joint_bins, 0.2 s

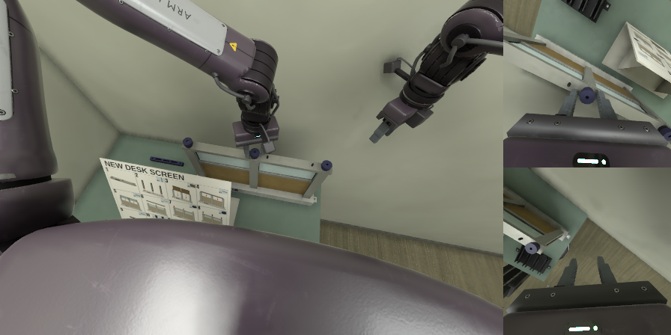R joints 124 45 -126 97 -76 21 97, 508 -272 357, 0 0 -100, 65 -76 0, 38. L joints 127 12 -134 111 -46 22 -153, 430 62 290, -1 0 -100, -40 92 0, 38. Torso joints 939. Base. Camera 121 11 772, 47 9 -88, 19 -98 0

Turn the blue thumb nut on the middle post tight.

128 128 128 128 128 128 128 88 123 132 134 128 120 123 167 101 128 128 128 128
